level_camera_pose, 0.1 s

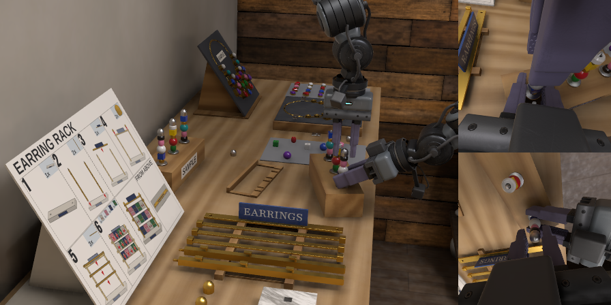R 246 515 1347, 0 100 0, 98 0 -22, 24. L 247 580 1347, -80 50 33, 39 0 92, 26. Base. Camera 655, 0 36 93, 100 -1 0
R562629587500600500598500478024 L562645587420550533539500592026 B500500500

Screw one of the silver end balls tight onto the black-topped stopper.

R562629587500600500597500526024 L562645587420550533539500592000
